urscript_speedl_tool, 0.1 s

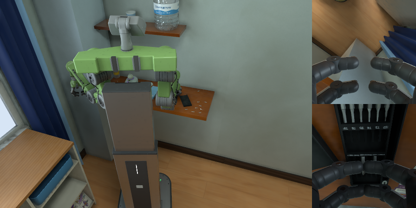R 116 1156 1639, 6 94 34, -99 1 16, 0, tips 18 -8 130, 18 7 131, -18 6 130, -18 -7 130. L -647 1023 1483, 0 100 1, -95 0 -31, 14, tips 18 15 131, 18 -14 130, -18 -14 130, -18 15 130. Base. Camera 2093, -3 61 79, 100 4 0

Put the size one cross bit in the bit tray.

speedl(in_tool([0.000, 0.000, 0.000, 0.00, 0.00, 0.00]), a=5) # right
rq_move(252) # right
set_thumb([0.000, 0.000, 0.000]) # right
set_index([0.000, 0.000, 0.000]) # right
set_middle([0.000, 0.000, 0.000]) # right
set_ring([0.000, 0.000, 0.000]) # right
speedl(in_tool([0.000, 0.000, 0.000, 0.00, 0.00, 0.00]), a=5) # left
rq_move(227) # left
set_thumb([0.000, 0.000, 0.000]) # left
set_index([0.000, 0.000, 0.000]) # left
set_middle([0.000, 0.000, 0.000]) # left
set_ring([0.000, 0.000, 0.000]) # left
set_base([0.000, 0.000, 0.00])
